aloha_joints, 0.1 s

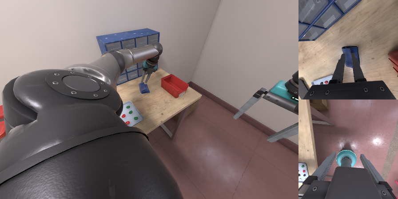R joints 94 18 -83 93 -86 98 -105, 401 5 989, 0 0 -100, 0 -100 0, 80. L joints 56 64 -54 59 60 -97 -125, 362 556 845, -22 24 -95, 87 -39 -30, 20. Torso joints 211. Camera 56 65 1261, 40 56 -72, 82 -58 0
[0.971, 1.123, -0.943, 1.038, 1.041, -1.688, -2.181, 0.24, 1.639, 0.321, -1.445, 1.619, -1.499, 1.715, -1.834, 1.00, 0.211]

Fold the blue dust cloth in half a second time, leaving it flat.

[1.057, 0.970, -1.036, 0.897, 0.872, -1.776, -2.160, 0.24, 1.639, 0.321, -1.445, 1.620, -1.498, 1.715, -1.834, 1.00, 0.211]
